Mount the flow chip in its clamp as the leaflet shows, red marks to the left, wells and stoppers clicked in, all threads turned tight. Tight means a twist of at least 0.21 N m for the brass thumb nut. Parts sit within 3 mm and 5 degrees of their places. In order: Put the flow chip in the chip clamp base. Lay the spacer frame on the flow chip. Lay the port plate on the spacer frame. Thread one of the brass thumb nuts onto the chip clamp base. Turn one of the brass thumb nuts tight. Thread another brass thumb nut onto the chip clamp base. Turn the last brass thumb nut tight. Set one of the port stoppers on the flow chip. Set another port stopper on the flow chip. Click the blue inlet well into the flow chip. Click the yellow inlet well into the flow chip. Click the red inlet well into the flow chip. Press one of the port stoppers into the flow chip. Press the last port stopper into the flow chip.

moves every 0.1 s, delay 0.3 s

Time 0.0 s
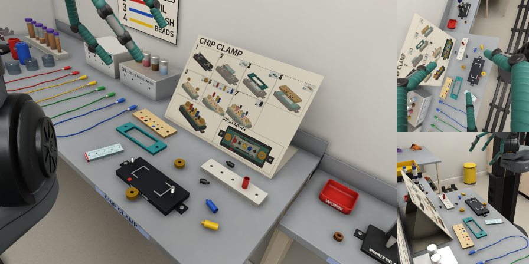C535 R477542370557582504523489403128e450474309

hold
B502500495
B507500484
B515500468
B522500453
B528501442
B532503433
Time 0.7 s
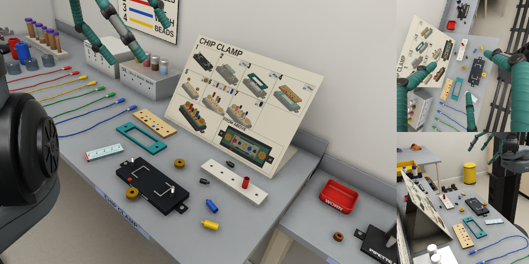C535 R480542370557582502518489402128e451474311

B533505429
B532506429
B530507433
B526508441
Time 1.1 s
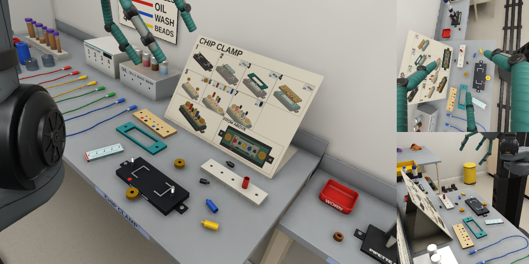C535 R492543370557582491500489401128e452474318

B520508453
B514506467
B507503483
hold
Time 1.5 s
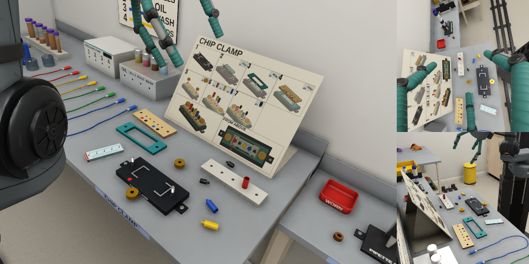C535 R501543366554582480481489403128e452474322

hold
hold
hold
hold
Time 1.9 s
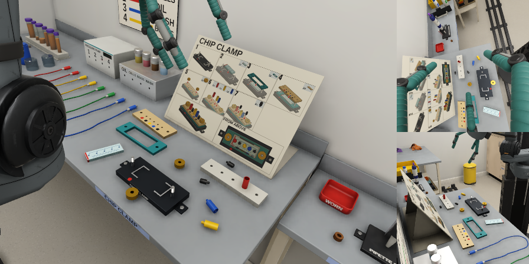C535 R502542365554582479479489403128e452474323

R500503500
R500509500e500509500
R500517500e500518500
R500523500e500522500
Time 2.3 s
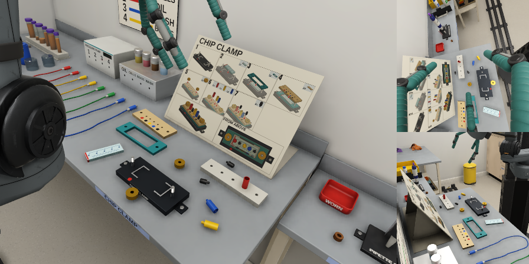C535 R502543365554582479479489403128e452474323

R500526500e500521500
R500523500e500521500
R500521500e500521500
R500519500e500521499
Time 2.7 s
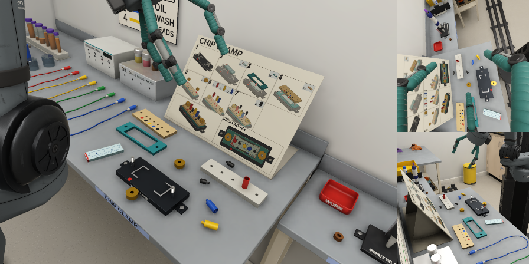C535 R502554365554582479479489403128e452483323

R500516500e500521499
Re500513499
R500501500
hold
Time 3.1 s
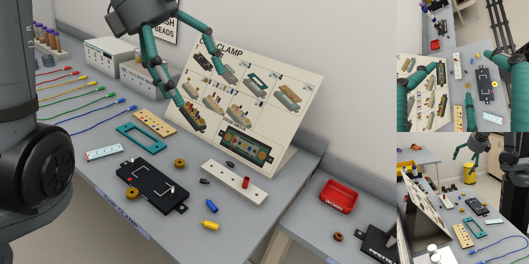C535 R502561365554582479479489403128e452492323

hold
hold
R491494505503495505460
R479489510506490509460
R466492516508488510460
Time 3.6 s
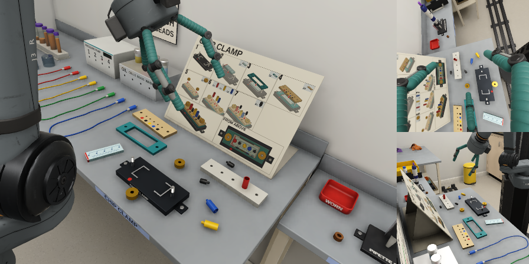C535 R502561365554582479479489403128e452493323

R457499521508488510460
R452506525508487509461
R452511525508487509500
R454517523508488509500
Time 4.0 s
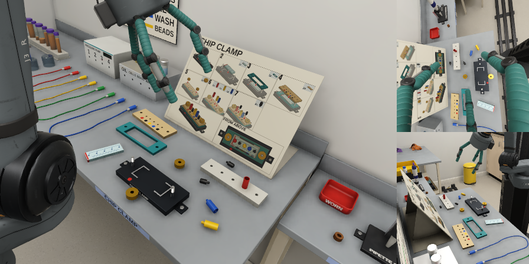C535 R492558371546589494494497400108e450492316

R455523523509487508500
R459528522510487507500
R462533520510487507500
R465539518509487506500
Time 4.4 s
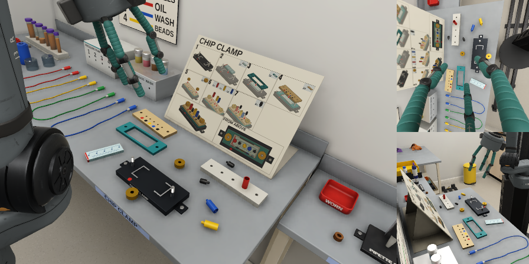C535 R472563382534593513512509401073e448492313

R469544516506488506500
R473548515497489506500
R479550513489489505500
R485551511485489506500
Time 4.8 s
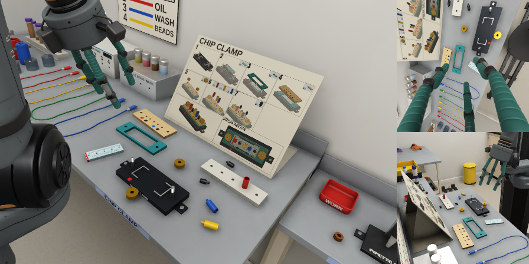C535 R454581392521593531531524408073e448492313

R490550508485490506500
R495545505485489507500
R498537503486489507500
R500528502490492506500
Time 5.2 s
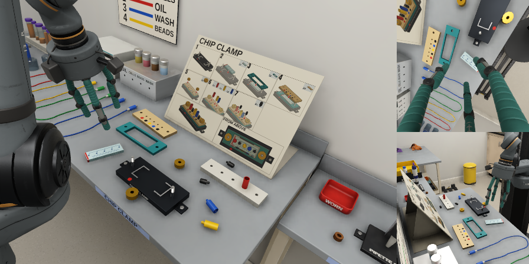C535 R447602396509598515544510410073e445496336

R501520501495496503500
R501510499
R500503500500499501500
R500500500
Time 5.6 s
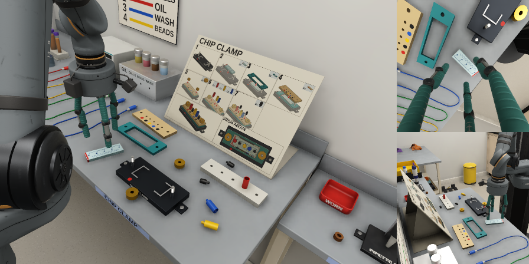C535 R447615397501600500553500415073e447503352

hold
hold
hold
R497504499
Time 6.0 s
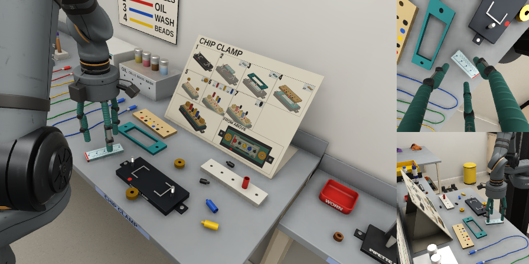C535 R447616397500600500554500416073e447504352

R495508499500501499500
R496513499
R498516500500500500500
R500514500
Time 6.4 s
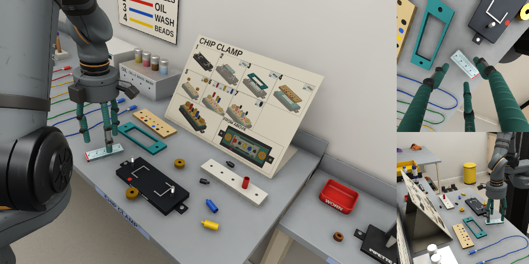C535 R445618397500600500554500416073e447504353

R501509500500500500479
R501504499
R501500498
hold
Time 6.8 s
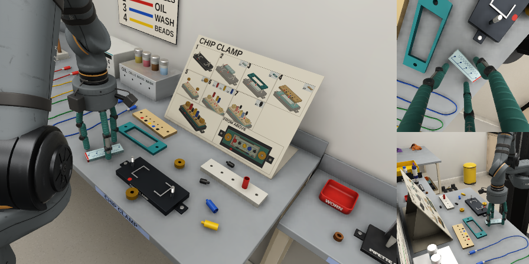C535 R445624397500600500554499416069e446506356

hold
hold
R500501500500500500491
hold
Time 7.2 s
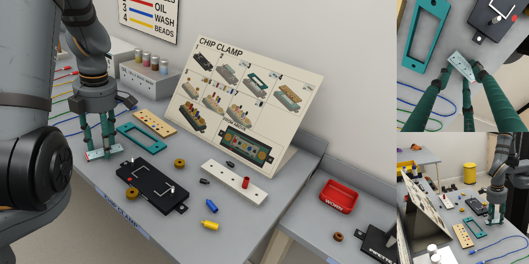C535 R446623396500600500554500416052e446506356

R500500500
hold
hold
R500500500500500500492
hold
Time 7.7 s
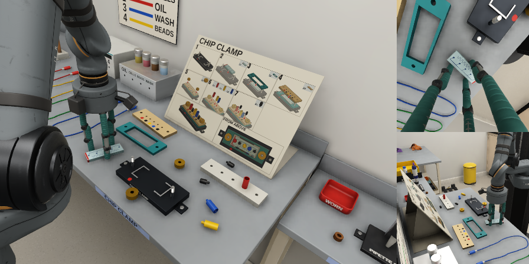C535 R446624397500600500554500416049e446506356

R500500500500500500504
hold
hold
hold
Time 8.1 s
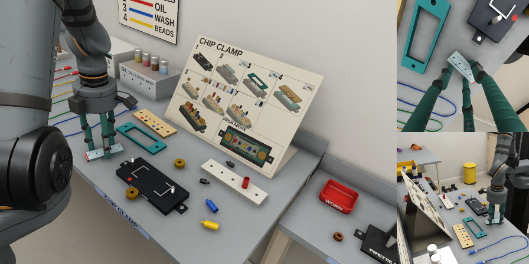C535 R446624397500600500554500416049e446506356

hold
R501487498505508499500
R504474496509517497500
R512465489513524497500
R520464484514527497500
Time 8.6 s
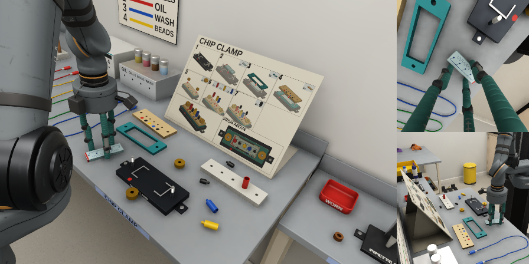C535 R446622397501600502550502413049e446505353

R529468479516529499500e513481439
R535475475516529500500e517487439
R539483472515529503500e520492444
R541489472512529505500e520496452
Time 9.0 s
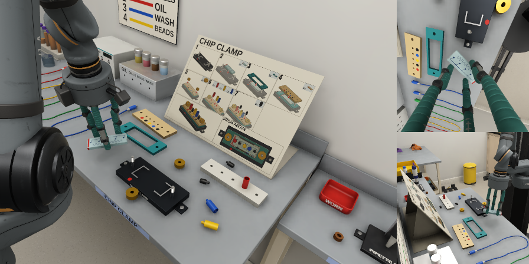C535 R455605389511596525509524403049e449494330

R542494473502528509500
R541498474493528513500
R538505476489528514500
R534512479489527512500
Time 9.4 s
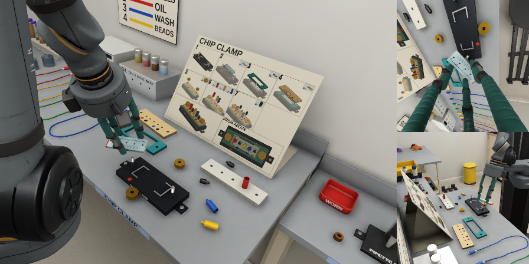C535 R473601376514594530467533412049e457492310

R522521487492519508500
R509528495496509503500
R502525500
R499518501
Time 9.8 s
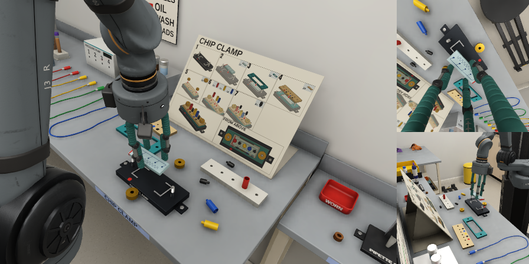C535 R485606368505599514436514424049e465495315

R499509500
hold
hold
hold
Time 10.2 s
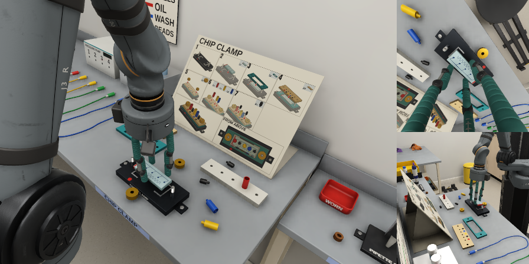C535 R485614368506599513435514425049e467497321

hold
R499505502500501501500
R499509503
R499508502500501501500
R499505500
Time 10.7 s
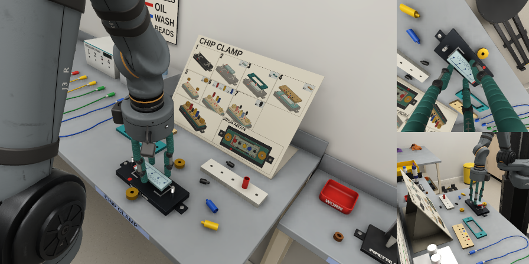C535 R485615368505599513435513426049e467497322

R501502498
R503501498
R502501499498500498500
R500502499496500496500
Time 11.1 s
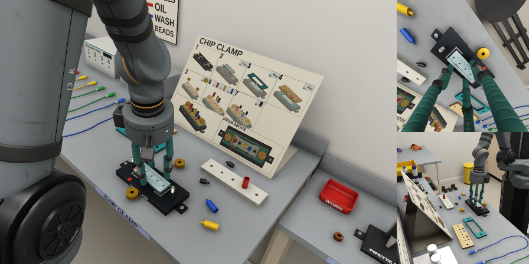C535 R485618369505599513434513426049e468498324

R499501498
R498501497
R499501498498500502500
R499502499494501504500
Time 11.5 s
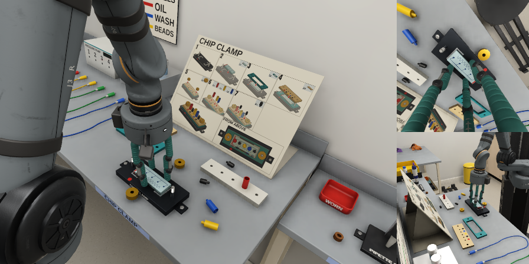C535 R485618369508599509434512426049e467498326

R500503500493501505500
R500503500494501506500
R500502500496500504500
hold
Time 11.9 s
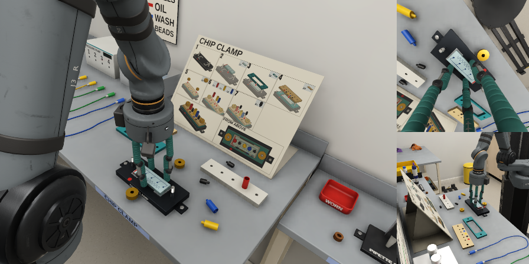C535 R485619369503600503434505425049e468500329

hold
R499501500500500500517
hold
hold
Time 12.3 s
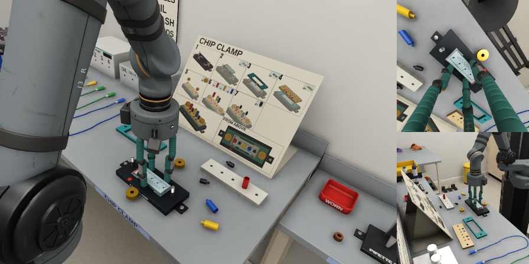C535 R485619369500600500434500425049e470501332

hold
hold
hold
R500499500
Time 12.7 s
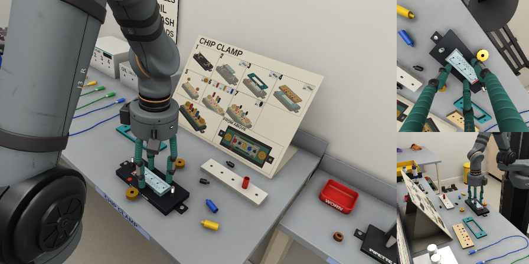C535 R485620369500600500434500425066e470501332

R500497500
R500495500
R500493500
R500493500
R500495500
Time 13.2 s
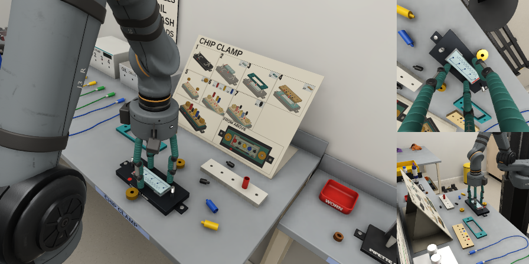C535 R485619369500600500434500425066e470501331

hold
hold
hold
R499489504507500497536
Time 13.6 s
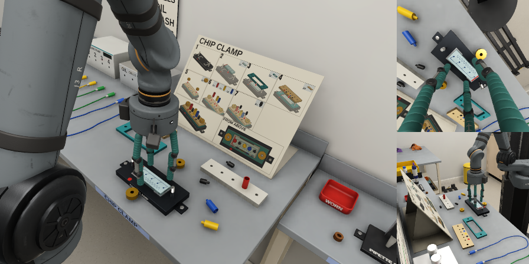C535 R485616369500600500434500425066e469500330

R497478511513500493500
R492474524516499491500
R489477539515499492500
R488484549510499495500
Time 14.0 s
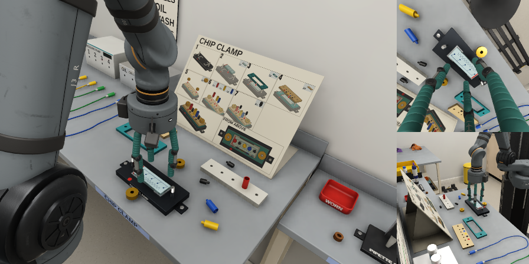C535 R484612371505599510434511426073e466497323

R488490553
R488495555494500502500
R488499555487499506500
R489507553485499508500
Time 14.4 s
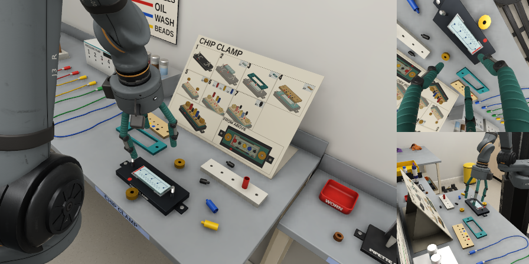C535 R479604393513597523437526427102e460496327

R490514547486499508500
R494523529491499505500
R498529511496500502500
R501525500
